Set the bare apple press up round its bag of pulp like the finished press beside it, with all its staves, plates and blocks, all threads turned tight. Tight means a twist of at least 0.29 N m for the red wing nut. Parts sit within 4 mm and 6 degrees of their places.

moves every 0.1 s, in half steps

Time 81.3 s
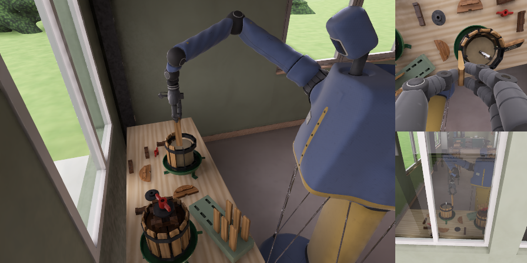C532 R463654531500600503503497600006t500486676i515513678m485514678e551540587

R496516511503492500500
hold
hold
R505496496
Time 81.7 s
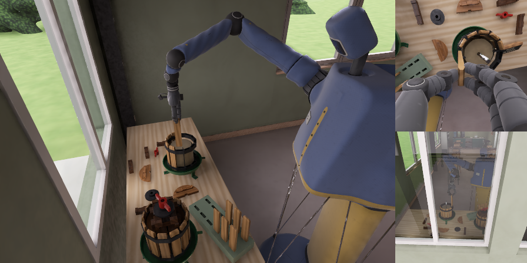C532 R463656532500600504501496600006t500486676i515513678m485514678e551540587

R503498498500500500500
hold
R502506496
R501522494
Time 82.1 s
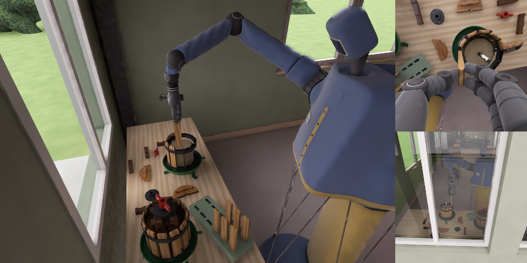C532 R463657532500600504501496600006t500486676i515513678m485514678e551541587

R501536494
R502540496
R503532498
R503516498
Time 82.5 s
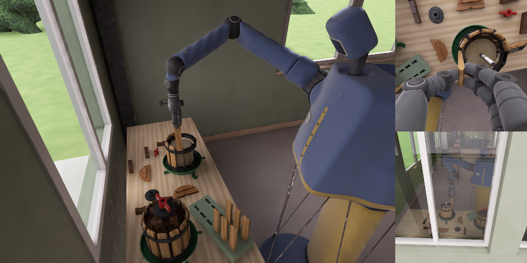C532 R463665532500600504501496600005t500486676i515513678m485514678e548545588

hold
hold
hold
hold
R502540499500504500500
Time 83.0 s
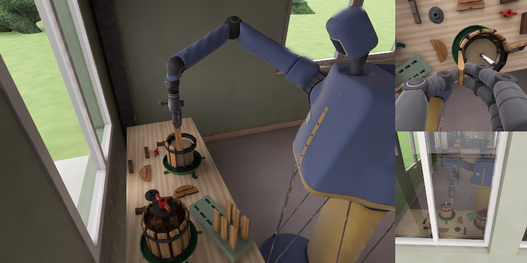C532 R463665532500600504501496600006t500486676i515513678m485514678e548546588

R503582500500506500500e476550505
R503606500e474560505
R500598500498502501500e475558504
R503596498
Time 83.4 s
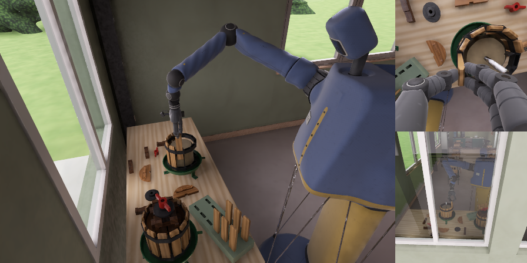C532 R463685532501600504504496600005t500486676i515513678m485514678e544556589

R505590496
R505578496
R502562499
R500548497t500525487m500478490
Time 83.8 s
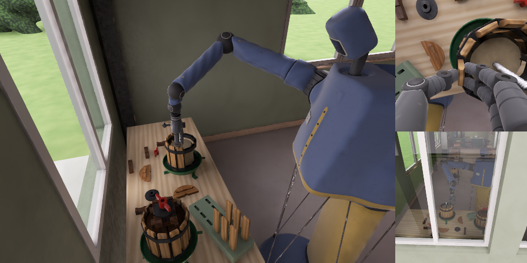C532 R463701532500600503504497600006t500486676i515513678m485514678e540566589

R502540499
R503522498500500500500
hold
hold
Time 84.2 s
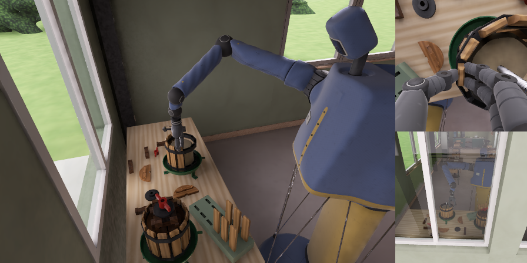C532 R463707532500600503504497600005t500486676i515513678m485514678e538570589

hold
R500496497t500519491i500483493m500483493
R500494497t500507498i500494498m500494498
Rt500499500i500501500m500501500
Rt500498500i500502500m500502500
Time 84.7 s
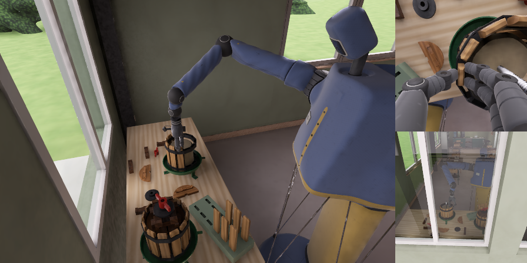C532 R463707532500600503504497600009t500484676i515515678m485516678e538570589

R503494498t500497499i500503499m500503499
R503488498t500497499i500504499m500504499
R502468499t500493500i500507500m500506500
R504450495500502500500
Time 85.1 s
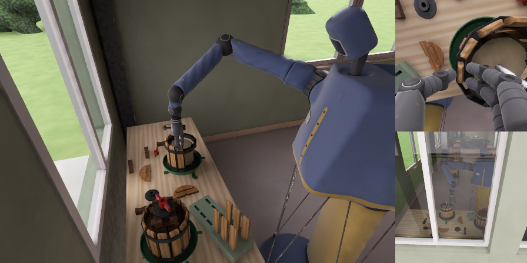C532 R463703532500600503504497600020t500478676i515520678m485521678e539568589

R518432474500514500500t500496501e510466497
R535432450501524502500e508466494
R551458423501528502500e497484490
R562492410500526500500e486506485
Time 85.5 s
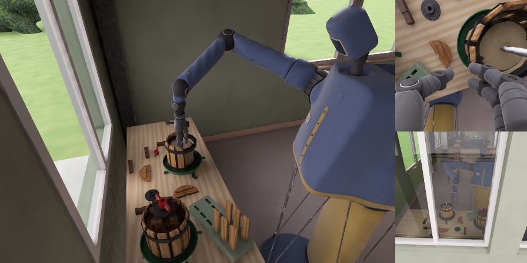C532 R471693521500600503520497598024t500476676i515523678m485522678e541561589

R567514403499524498500e478520481
R567518403499522498500e475520477
R564516403498522501500e472518471
R567514403498522501500
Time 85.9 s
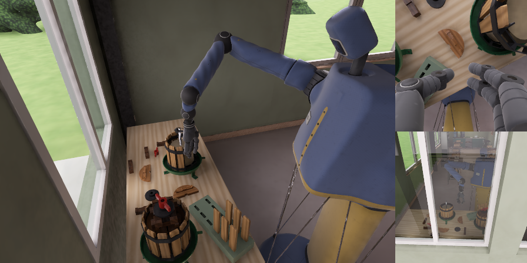C532 R484697501499600503536497593024t500476676i515523678m485522678e536564583

R568514402497522500500
R567516403499524498500
R566516402499524498500
R567516403499522498500e463522448
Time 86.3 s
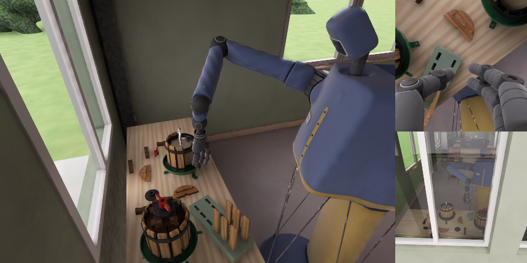C532 R498700482500600502551498586024t500476676i515523678m485522678e529568574

R567516403498522501500e463520442
R568516405498522501500
R567516403497524500500
R567516403499524498500
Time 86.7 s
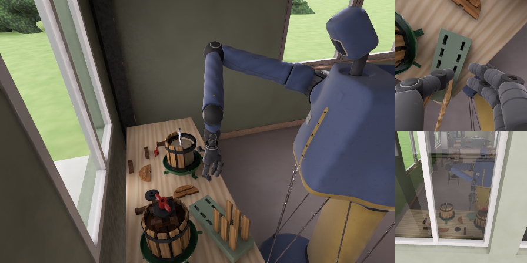C532 R512704462500600501565499576024t500476677i515523678m485522678e521572560

R565516404500522500500
R567518403498522501500e465524416
R565520404497524500500
R563526411499524498500
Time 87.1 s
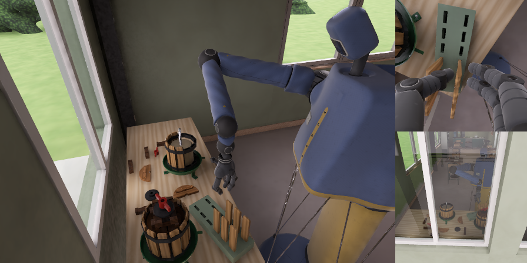C532 R525709442500600500577500564024t500476677i515523678m485522678e513578541

R545536437500518500500
R525540463500512500500
R510526487
R505508496497502500500
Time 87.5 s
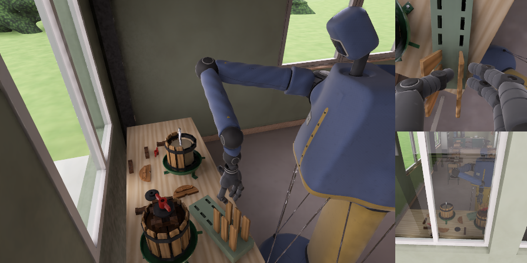C532 R530715436500600501581499558024t500476677i515523678m485522678e510585531

hold
hold
R499512496t500504500i500496500m500497500
R499524496t500505500i500495500m500496500
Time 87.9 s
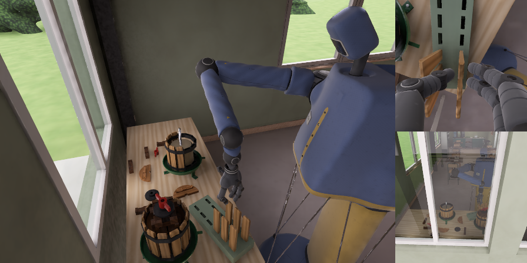C532 R530717436500600500581500558021t500478677i515521678m485521678e510586532

R500532497t500505500i500495500m500496500
R500528497t500505500i500495500m500496500
R502518499t500505500i500495500m500496500
Rt500505500i500495500m500496500
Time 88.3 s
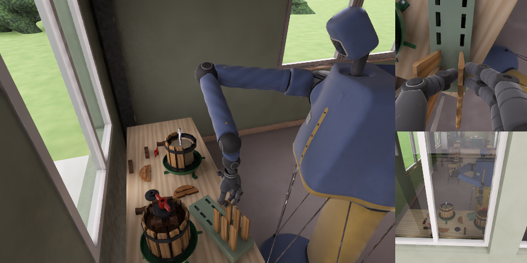C532 R530722436500600500581500558010t500483677i515515678m485517678e509591531

R502498499t500502500i500494500m500496500
Rt500505498i500496498m500497499
Rt500516492i500488494m500489495
Rt500526486i500481490m500482491
Rt500527485i500479490m500480491
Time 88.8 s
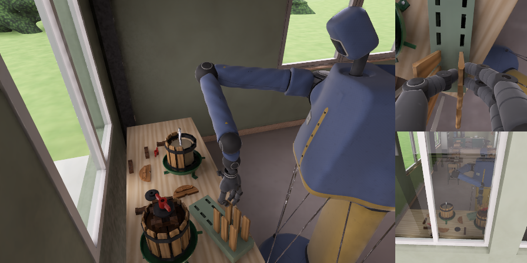C532 R530722436500600500581500558006t500486676i515513678m485514677e509591531

R503494498
R503476498t500526486
R500452497501502502500
R498424501501506502500e510442513
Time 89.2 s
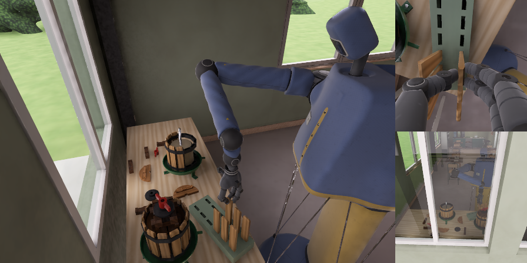C532 R530716436500600500582500557006t500486676i515513678m485514677e509588532

R495408509500512500500e516430528
R483412533500524500500
R468428557500534500500
R459444577500540497500
